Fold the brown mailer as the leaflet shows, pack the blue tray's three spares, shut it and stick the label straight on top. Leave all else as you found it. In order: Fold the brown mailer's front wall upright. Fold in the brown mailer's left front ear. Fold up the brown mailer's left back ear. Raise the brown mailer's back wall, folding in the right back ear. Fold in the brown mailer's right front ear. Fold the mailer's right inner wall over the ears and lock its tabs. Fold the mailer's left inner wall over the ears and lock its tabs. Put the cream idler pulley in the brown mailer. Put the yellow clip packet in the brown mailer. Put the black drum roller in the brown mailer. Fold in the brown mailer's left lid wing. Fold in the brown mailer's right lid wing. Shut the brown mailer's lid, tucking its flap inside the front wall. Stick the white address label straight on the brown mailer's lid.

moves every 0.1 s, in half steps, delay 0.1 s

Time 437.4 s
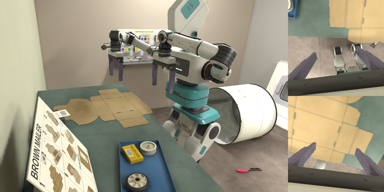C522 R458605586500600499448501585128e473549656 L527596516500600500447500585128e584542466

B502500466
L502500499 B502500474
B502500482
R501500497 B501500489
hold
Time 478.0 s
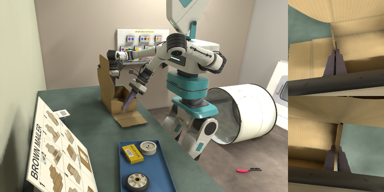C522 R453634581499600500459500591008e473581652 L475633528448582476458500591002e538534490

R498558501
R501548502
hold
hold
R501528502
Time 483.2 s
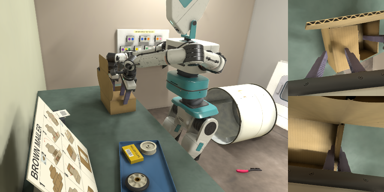C522 R452638581499600499460500592009e473583652 L475620531483590539464457583057e551540471

L495524503466500486489
L500528496468500486500
L500536496472500489491e463492559
L502544492478500490500e469500549
L501546495484502493495
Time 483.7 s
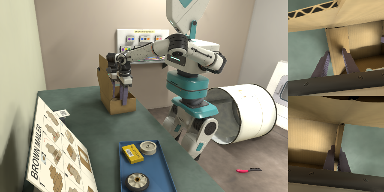C522 R452638581498600500460500592009e473583652 L475627532497600507459493591039e536534492

L503542493490502494496
L501532495496500498490
L500518493499500498466
L502508492
L503502489500500500500
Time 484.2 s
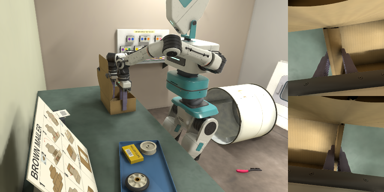C522 R452638581498600499460500592009e473583652 L475635531500600500460500591034e533536495

L505502485
L504504491
L500504500
hold
hold
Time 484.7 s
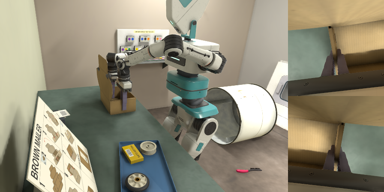C522 R452638581499600499460500592009e473583652 L476634528500600500459500591009e535536493

L500514500500502500506
L500526500
L500542500
L500556500
L500560500
hold
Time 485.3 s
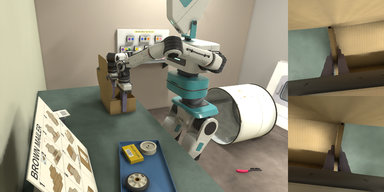C522 R452638581499600499460500592009e473583652 L476638528499600499459500591010e534538493

hold
hold
hold
hold
R500506500 L500512500501500497490
R497502499501500497535 L499502498501500497535
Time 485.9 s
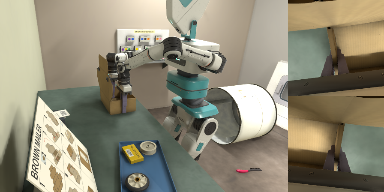C522 R452638581499600499460500592009e473583652 L476639528499600499459500591009e534539493

R497500499 L496500498
hold
L500500500
hold
hold
